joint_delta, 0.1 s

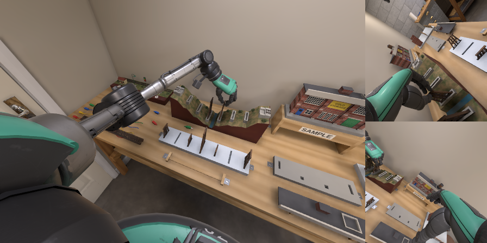R joints 5 98 24 127 -90 79 -139, 392 -306 1268, 0 0 -100, 100 0 0, 96, tips 15 -12 123, 21 106 124, 4 106 125, -13 107 122, -28 104 102. L joints 65 18 -50 53 86 -72 -80, 618 60 1031, 26 -7 -96, 10 99 -5, 6, tips 15 -36 124, 23 -56 126, 7 -56 125, -10 -43 56, -22 -42 51. Torso joints 378. Base. Head 24 46. Camera 82 33 1436, 62 28 -73, 41 -91 -1

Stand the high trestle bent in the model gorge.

R501499500500500501500500 L486536473615493515592511t500504500i500493500m500493500r500501504l501501503 B500500500
